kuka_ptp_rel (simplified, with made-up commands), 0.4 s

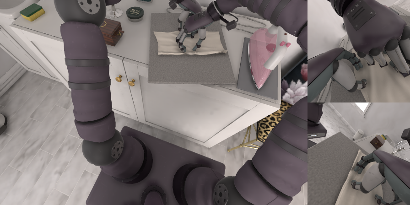R joints -2 41 41 78 -6 69 -69, 558 61 889, 0 1 -100, -32 95 1, 27, tips 15 21 140, 24 63 141, 6 63 141, -9 33 70, -22 32 63. L joints 2 33 22 77 0 55 -56, 658 98 890, 1 -1 -100, -37 93 -2, 35, tips 15 -17 139, 23 -67 140, 6 -68 141, -9 -32 70, -22 -32 62. Torso joints 333. Camera 31 23 1357, 43 17 -89, 36 -93 0

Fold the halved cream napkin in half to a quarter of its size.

R: PTP_REL {A1 -0.04, A2 0.18, A3 -0.03, A4 -0.21, A5 -0.06, A6 0.07, A7 -0.02}
R: GRIP(19.6)
R: SET_thumb({thumb_x -0.6, thumb_y 3.7, thumb_z -0.7})
R: SET_index({index_x 0.0, index_y -5.2, index_z -0.1})
R: SET_middle({middle_x 0.0, middle_y -5.4, middle_z -0.4})
L: PTP_REL {A1 0.08, A2 -0.07, A3 0.00, A4 0.12, A5 0.06, A6 -0.01, A7 -0.07}
L: GRIP(26.9)
L: SET_thumb({thumb_x 0.5, thumb_y -3.2, thumb_z 0.7})
L: SET_index({index_x -0.9, index_y 3.3, index_z 0.8})
L: SET_middle({middle_x 0.0, middle_y 4.1, middle_z 0.0})
